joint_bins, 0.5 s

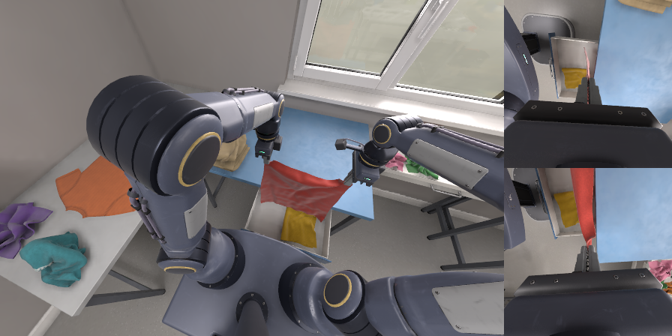R joints 20 16 38 107 -31 69 -60, 402 -196 1066, 0 1 -100, 100 0 0, 2. L joints -69 32 -60 104 13 63 96, 401 85 1068, 0 -7 -100, 100 0 0, 2. Torso joints 553. Base. Camera 40 22 1555, 53 18 -83, 32 -95 0

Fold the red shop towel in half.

128 128 128 129 128 127 128 0 129 129 128 129 129 127 127 13 128 128 128 128
